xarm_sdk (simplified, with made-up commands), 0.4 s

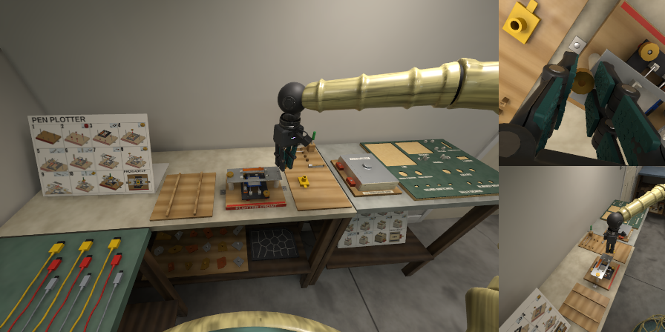R 668 -156 131, 0 -1 -100, -35 94 0, 20. Base. Head -3 39. Camera 135 -4 550, 78 -4 -63, -5 -100 0
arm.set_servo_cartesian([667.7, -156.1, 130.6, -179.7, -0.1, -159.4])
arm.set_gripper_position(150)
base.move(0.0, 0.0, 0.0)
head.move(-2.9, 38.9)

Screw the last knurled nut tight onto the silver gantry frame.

arm.set_servo_cartesian([661.5, -136.1, 126.8, -180.1, -0.1, -148.4])
arm.set_gripper_position(0)
base.move(0.0, 0.1, 0.0)
